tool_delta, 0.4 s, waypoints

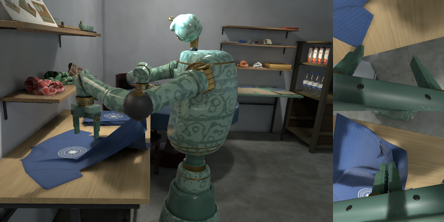R -110 349 1232, 0 100 -1, 46 -1 -89, 4. L -301 363 953, 0 100 1, 90 1 -43, 89. Base. Camera 1397, 1 26 97, 100 -5 0

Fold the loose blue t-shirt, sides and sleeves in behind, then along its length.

R508484458500501493496 L501484503500499508496 B500500500
